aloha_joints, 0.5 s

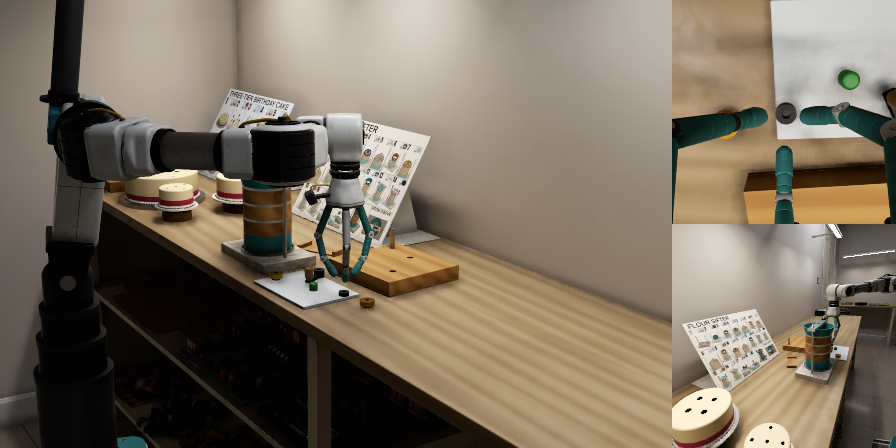R joints 103 46 -97 119 91 -85 -4, 550 -152 57, 0 0 -100, 23 97 0, 32, tips 0 -23 200, 20 11 200, -19 12 199. Torso joints 249. Base. Camera 3 -1943 674, 27 93 -26, 96 -28 0
[1.797, 0.806, -1.698, 2.084, 1.595, -1.492, -0.062, 0.19, 0.000, -0.023, 0.200, 0.020, 0.011, 0.200, -0.019, 0.012, 0.199, 0.249, 0.000, 0.000, 0.000]

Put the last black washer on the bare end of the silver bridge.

[1.775, 0.804, -1.708, 2.079, 1.572, -1.476, -0.062, 0.19, 0.000, -0.022, 0.199, 0.020, 0.011, 0.199, -0.020, 0.011, 0.200, 0.249, 0.000, 0.000, 0.000]
